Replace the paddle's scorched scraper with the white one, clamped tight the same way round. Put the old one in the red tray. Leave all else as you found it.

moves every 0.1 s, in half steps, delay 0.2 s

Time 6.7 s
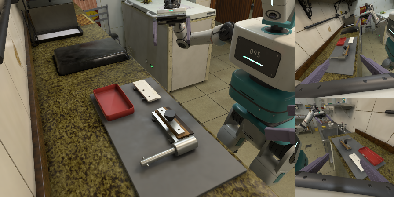C535 R519591472493548413401507512128e548622563 L565586340433544560571516568128e658610320

hold
R500494500 L500494500
R500480500e500480500 L500480500e500480500
R500468500e502468499 L500468500e498468501
R500466500e501466497 L500466500e498466501
R500474500e499476498 L500476500e500474500
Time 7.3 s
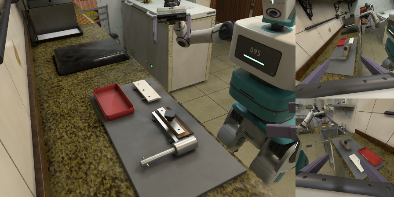C535 R519586472493548413401507512128e548618563 L565582340433543560571516568128e658606320

Re500488500 L500488500e500488500
hold
L500500500
hold
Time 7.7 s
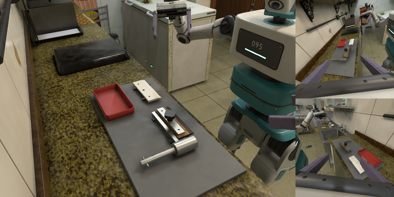C535 R519583472493548413401507512128e548615563 L565578340433544560571516568128e658603320

hold
B502500499
B511500495
B526500488
B539499482
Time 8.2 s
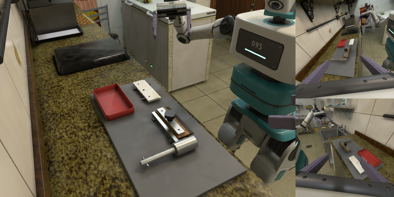C535 R518583472492548413401507512128e547615562 L563578340433543560572516568128e656603319

B543499480
B536499483
B522500489
hold
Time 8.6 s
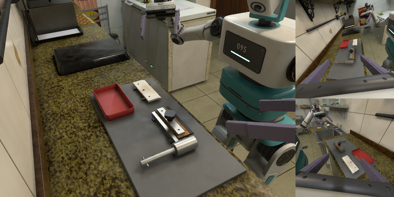C535 R502583472488548413402508518128e537615561 L540579337437544564575515564128e632603312

hold
hold
hold
hold
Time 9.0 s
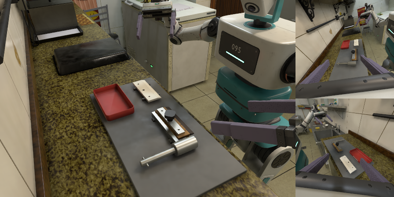C535 R502583472487548413402507519128e536615560 L539578337437544564576516563128e630603311

hold
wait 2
L498502501
L495504503499504503500
L492508507496508505500e488508500
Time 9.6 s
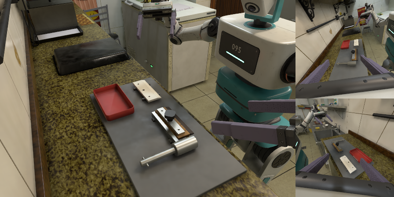C535 R502583472487548413402507519128e536615560 L538579337437544564576516563128e630603311

L489512509497510506500e481512499
L485514513496512509500e479514500
L480514518493516511500e477512499
L477516525491518512500e468516500
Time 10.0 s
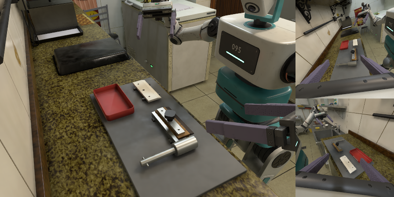C535 R502583472487548413402507519128e536615560 L536581339440542568579521557128e627605311

L474518531490522515500e463516500
L470520540489526518500e459512500
L467520547488528519500e450510501
L466518554484532521500e444506502
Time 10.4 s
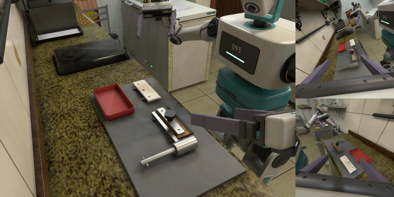C535 R502583472487548413402507519128e536615560 L531584345446541573584533543128e621608311

L465516564482536522500e437500503
L464516571479538524500e434494505
L467518576477540525500e435488507
L470516581476542527500e432480509
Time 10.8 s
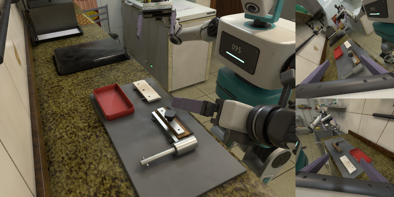C535 R502583472487548413402507519128e536614560 L522589360462545581584553510128e604608312

L474516584473544529500e431472512
L478518582470546528500e430462515
L481522580469546527500e435454516
L486524577466546526500e437446520
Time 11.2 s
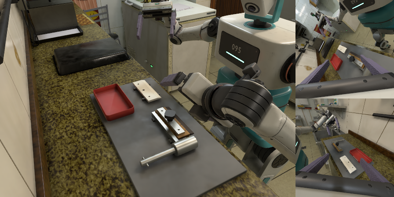C535 R502583472487548413402507519128e536614560 L516593379480555581568567470128e588602315

L491526569464548525500e438438524
L493528557463548524500e445434524
L495530544463544524500e456432527
L496530534462542522500e465432527
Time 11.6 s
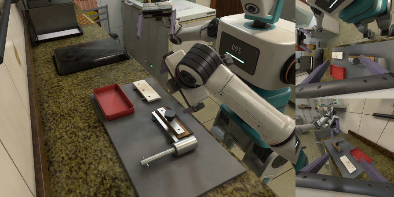C535 R502583472487548413402507519128e536614561 L514599394496574567536564432128e574589321

L496532521463542519500e468430532
L496528509462538515500e477430532
L495524499464534514500e482430533
L494518490466532513500e487434533
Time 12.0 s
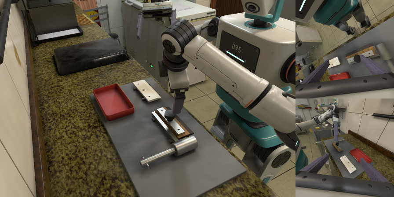C535 R502583472487548413402507519128e536615560 L513606399502590543502543410128e567573328

L494514481466528510500e492444530
L492510477467524507500e494448531
L493508476473520506500e497452527
L494504478477516504500e501460522
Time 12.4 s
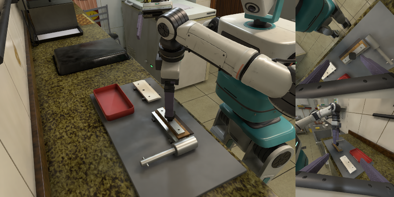C535 R502583472487548413402507519128e536614560 L512609396502598521480521404128e565563333

L494502478481512504500e502468520
L495500482485508502500e502476515
L498498488489506501500e501482511
L498498492494504501500e501490506
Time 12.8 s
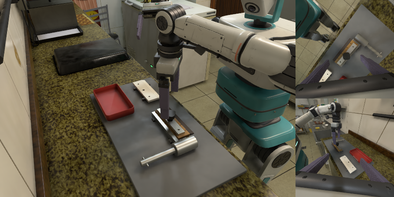C535 R502583472487548413402507519128e536615560 L510610391501600503468503405128e565552339

hold
L500500500
hold
hold
L502518499500500500460
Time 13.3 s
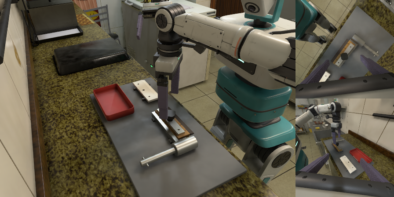C535 R502583472487548413402507519128e536615560 L510609390500600500466500406128e565551340

L503536501500500500460
L503544501500500500460
L503546501
L503540501500500500460
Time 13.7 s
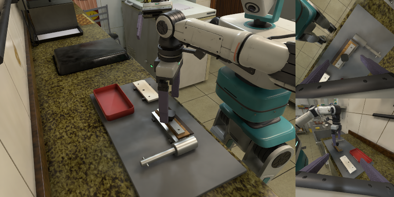C535 R502583472487548413402507519128e536615560 L511616390500600500466500406127e565554338

L502530499500500500460
L500516500500500500467
hold
hold
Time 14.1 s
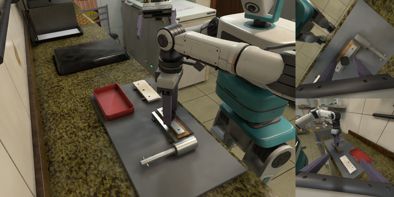C535 R502583472487548413402507519128e536615560 L511623390500600500466500406054e564557337

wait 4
L499498498
L497498499500500500460
L497500499500500500460
L500500500500500500460
hold
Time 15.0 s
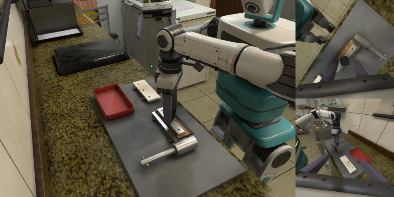C535 R502583472487548413402507519128e536615560 L511622390500600500466500406054e564557337

hold
L500500500500500500463
L500500500500492500500
L500500500500454500500e505486504
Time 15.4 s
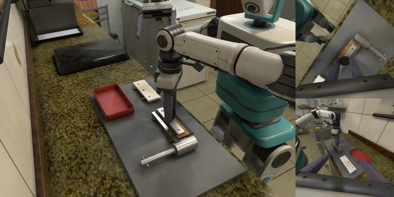C535 R502583472487548413402507519128e536615560 L511622390500600500466500406036e564557337

L500500500500414500500
L500500500500396500500
L500500500500392500500e509476508
L500500500500392500500
